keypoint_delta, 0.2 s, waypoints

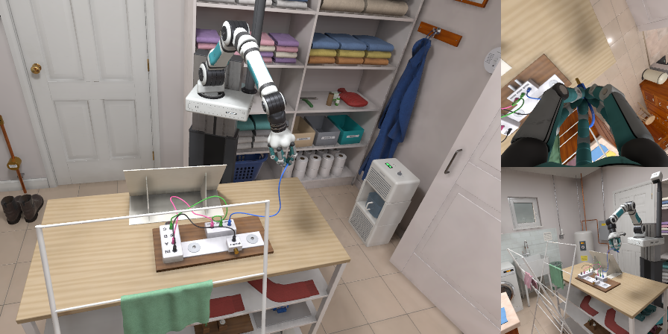R 228 721 1085, 34 94 -3, 29 -14 -95, 8, tips 0 -11 145, 10 -2 145, 9 8 146, -9 9 146, -11 -4 145. Base. Camera 1096, 7 57 82, 99 -12 0

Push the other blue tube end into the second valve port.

R494492501500499490497500505t500502499i496501498m494497496r506495496l504502498 B500500500
